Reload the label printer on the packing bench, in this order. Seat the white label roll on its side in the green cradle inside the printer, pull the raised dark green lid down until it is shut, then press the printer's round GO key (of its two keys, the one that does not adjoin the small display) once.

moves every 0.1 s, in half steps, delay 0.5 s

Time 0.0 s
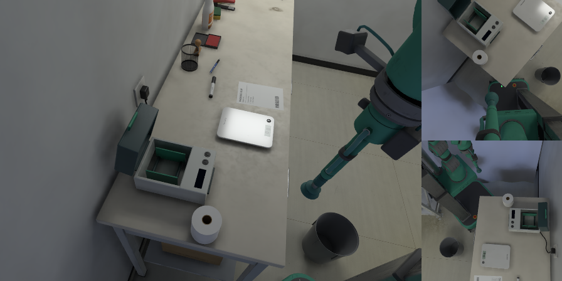C552 R553603306492600501579505561040e622556238

hold
R496506506499496503500
R491518515497488508500
R485532526493482514500
R479542533491476519500
R475548539492472521500
R475550539492472521500
R476552536492472523500
R476552536492472523500
R478554535493474525500
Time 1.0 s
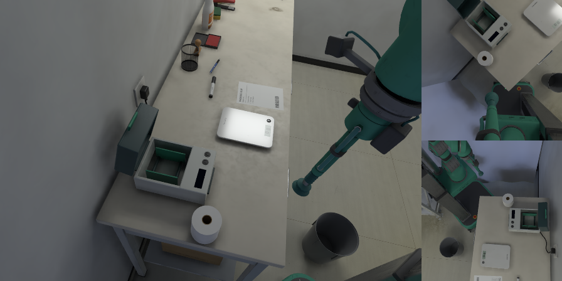C552 R551608310485599496571514569040e621556240

R477558534493474525500
R478558531495474524500
R477560534496474526500
R478562531496474528500
R479564528496476528500
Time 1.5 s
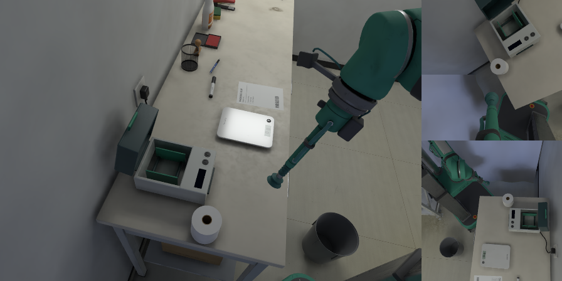C552 R545621320469593482548531582040e614556249

R482564525496478528500
R482564525497478529500
R484564524497478529500
R486564523500480530500
R489564520501482532500
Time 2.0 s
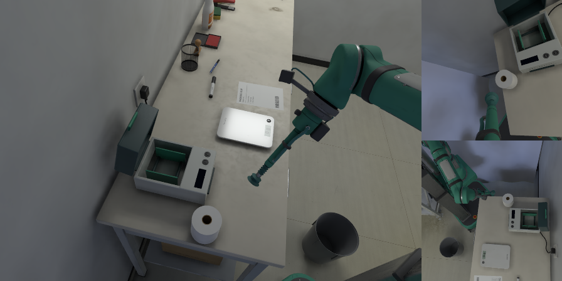C552 R538641331453581465513545588040e609560267

R494562516501482532500
R498562516501484532500
R502560514501486534500
R507556510503488533500
R511550506504490535500
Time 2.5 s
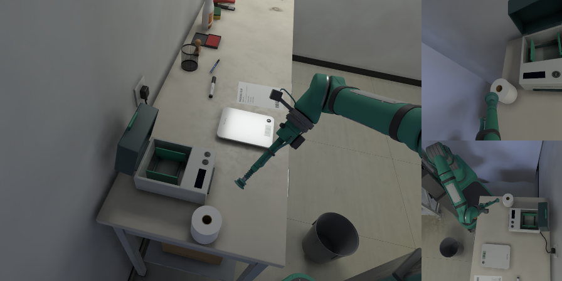C552 R534659338441565452481547586040e605569288

R515546505504490535500
R514542503504492535500
R513536501507494536500
R513528499507496536500
R507522497504496535500
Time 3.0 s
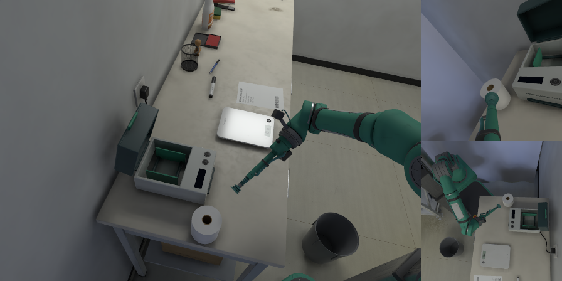C552 R535676342431544443455535582040e604584308

R502514495504496531500
R498508494504498524500
R498502494503498518500
R498500496502498510500
R498496496500500504500
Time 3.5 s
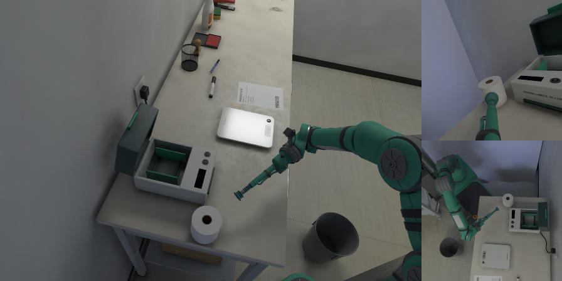C552 R539686343424524440442515580040e607599321

R498498496
hold
hold
hold
hold
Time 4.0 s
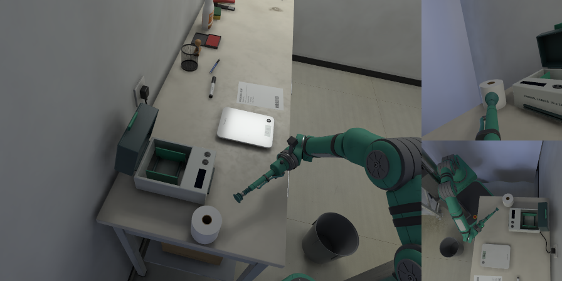C552 R539688343422509439438500579040e607608327

R498496496
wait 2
R498500494502500499460
R485508485
R470518476500500500500
R461522469
